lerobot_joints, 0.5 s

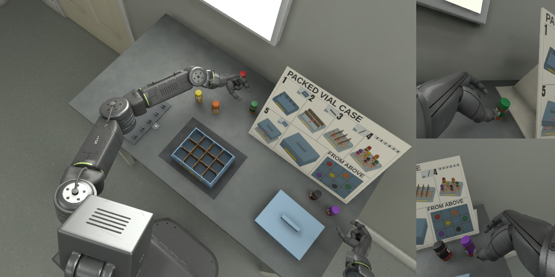R joints 102 91 -124 103 -79 9 -133, 522 -407 81, 39 68 -62, 87 -50 -1, 23, tips 13 15 105, 12 64 105, 5 36 62, -9 34 56, -18 32 50. L joints 66 32 -69 56 116 -34 13, 705 125 74, 0 -82 -58, -100 0 0, 23, tips 13 -15 105, 13 -63 105, 5 -37 63, -9 -33 55, -18 -32 50. Torso joints 684. Base. Camera 170 -133 1093, 29 23 -93, 62 -78 0
{"right_j1.pos": 102.1, "right_j2.pos": 90.6, "right_j3.pos": -124.1, "right_j4.pos": 102.8, "right_j5.pos": -78.7, "right_j6.pos": 8.9, "right_j7.pos": -133.4, "right_grip.pos": 29, "right_thumb_x.pos": 12.8, "right_thumb_y.pos": 14.5, "right_thumb_z.pos": 104.7, "right_index_x.pos": 12.4, "right_index_y.pos": 64.0, "right_index_z.pos": 105.0, "right_middle_x.pos": 5.0, "right_middle_y.pos": 36.5, "right_middle_z.pos": 62.2, "right_ring_x.pos": -8.5, "right_ring_y.pos": 33.9, "right_ring_z.pos": 55.7, "right_little_x.pos": -18.4, "right_little_y.pos": 32.4, "right_little_z.pos": 50.2, "left_j1.pos": 66.4, "left_j2.pos": 32.5, "left_j3.pos": -69.4, "left_j4.pos": 55.5, "left_j5.pos": 115.7, "left_j6.pos": -33.7, "left_j7.pos": 12.9, "left_grip.pos": 28, "left_thumb_x.pos": 13.0, "left_thumb_y.pos": -14.9, "left_thumb_z.pos": 104.7, "left_index_x.pos": 12.9, "left_index_y.pos": -63.4, "left_index_z.pos": 105.2, "left_middle_x.pos": 5.3, "left_middle_y.pos": -36.7, "left_middle_z.pos": 62.9, "left_ring_x.pos": -8.8, "left_ring_y.pos": -33.4, "left_ring_z.pos": 55.4, "left_little_x.pos": -18.3, "left_little_y.pos": -32.5, "left_little_z.pos": 50.2, "t1.pos": 684.4, "forward.pos": 0.0, "left.pos": 0.0, "turn_left.pos": 0.0}

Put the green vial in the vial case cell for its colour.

{"right_j1.pos": 101.1, "right_j2.pos": 89.2, "right_j3.pos": -124.6, "right_j4.pos": 101.7, "right_j5.pos": -78.6, "right_j6.pos": 7.4, "right_j7.pos": -133.2, "right_grip.pos": 28, "right_thumb_x.pos": 12.1, "right_thumb_y.pos": 14.7, "right_thumb_z.pos": 104.6, "right_index_x.pos": 12.3, "right_index_y.pos": 64.0, "right_index_z.pos": 105.0, "right_middle_x.pos": 5.0, "right_middle_y.pos": 37.3, "right_middle_z.pos": 62.4, "right_ring_x.pos": -8.6, "right_ring_y.pos": 34.3, "right_ring_z.pos": 55.3, "right_little_x.pos": -18.1, "right_little_y.pos": 32.4, "right_little_z.pos": 50.2, "left_j1.pos": 66.4, "left_j2.pos": 32.5, "left_j3.pos": -69.4, "left_j4.pos": 55.5, "left_j5.pos": 115.7, "left_j6.pos": -33.7, "left_j7.pos": 12.8, "left_grip.pos": 28, "left_thumb_x.pos": 12.9, "left_thumb_y.pos": -15.1, "left_thumb_z.pos": 104.7, "left_index_x.pos": 12.9, "left_index_y.pos": -63.5, "left_index_z.pos": 105.2, "left_middle_x.pos": 5.0, "left_middle_y.pos": -36.7, "left_middle_z.pos": 63.2, "left_ring_x.pos": -8.9, "left_ring_y.pos": -33.4, "left_ring_z.pos": 55.3, "left_little_x.pos": -18.0, "left_little_y.pos": -32.5, "left_little_z.pos": 50.3, "t1.pos": 684.4, "forward.pos": -0.1, "left.pos": 0.1, "turn_left.pos": 0.0}
